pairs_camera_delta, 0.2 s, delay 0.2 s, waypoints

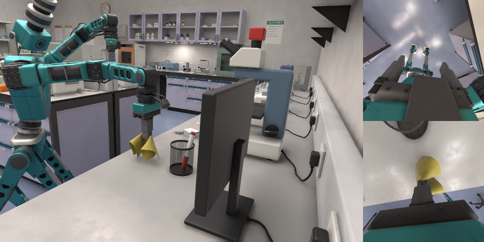R -124 51 867, -4 95 30, -51 24 -83, 2. L -357 -289 1228, -5 96 27, 31 27 -91, 94. Camera 388, 5 -96 -27

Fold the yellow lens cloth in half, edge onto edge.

R: position x=-8 y=+35 z=-22 rotation rx=+10.8 ry=-1.1 rz=-6.9 grip=-2 | L: position x=+0 y=+0 z=+0
